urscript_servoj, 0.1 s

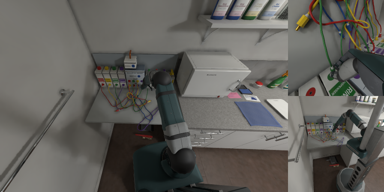R joints -2 57 78 11 -98, 765 -6 922, 54 -57 -61, 21 80 -56, 2, tips 14 35 124, 16 59 126, 7 45 63. Torso joints 712. Base. Head -10 49. Camera 17 160 1661, 64 -11 -76, -17 -99 0
servoj([-0.0421, 0.9978, 1.3632, 0.1855, -1.7124])
rq_move(250)
set_thumb([0.014, 0.035, 0.124])
set_index([0.016, 0.059, 0.126])
set_middle([0.007, 0.045, 0.063])
set_torso([0.712])
set_base([0.000, 0.000, 0.0000])
set_head([-0.1689, 0.8609])

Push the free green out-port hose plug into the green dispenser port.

servoj([-0.0299, 1.0497, 1.3180, 0.1763, -1.7145])
rq_move(255)
set_thumb([0.020, 0.065, 0.110])
set_index([0.022, 0.028, 0.110])
set_middle([0.007, 0.044, 0.063])
set_base([0.000, 0.000, -0.0002])
set_head([-0.1712, 0.8611])
